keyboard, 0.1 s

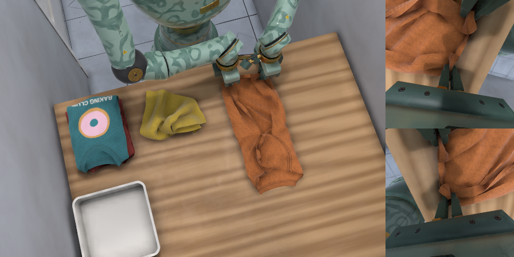R 102 1286 494, 8 99 -11, 26 -13 -96, 9. L 215 1286 516, -3 99 -13, -26 12 96, 5. Base. Camera 1302, -1 97 25, 100 1 0

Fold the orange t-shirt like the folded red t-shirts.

R> r3 s1 x1 L> r3 x1
